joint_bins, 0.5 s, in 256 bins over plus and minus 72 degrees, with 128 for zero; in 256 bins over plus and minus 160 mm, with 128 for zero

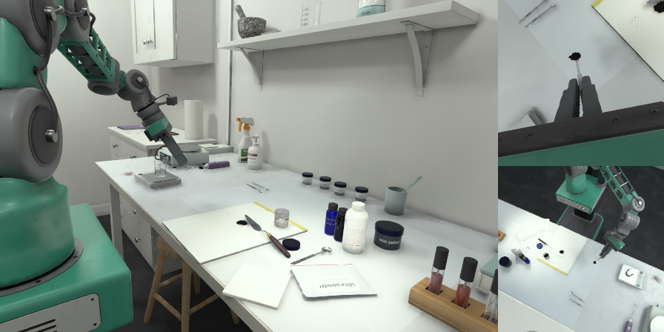R joints -63 18 45 54 50 47 49, 483 389 128, 49 -19 -85, -47 -88 -7, 8. Torso joints 446. Camera 84 -476 348, 59 77 -24, 80 -60 4

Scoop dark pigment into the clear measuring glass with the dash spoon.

117 149 114 114 132 129 119 0 128
